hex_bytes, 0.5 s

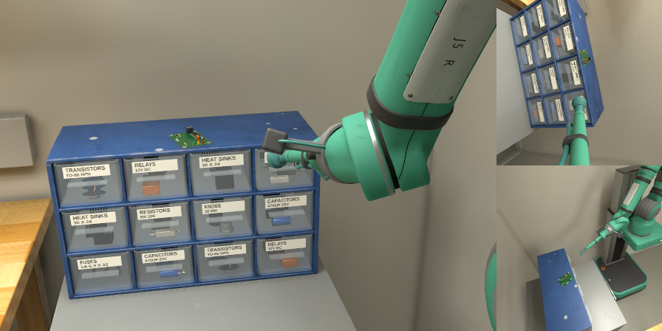R 36 317 793, -31 37 88, -2 -92 38, 40. Camera 581, -1 38 92, 100 2 0

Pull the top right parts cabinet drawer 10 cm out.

6645ED9D649467575D000
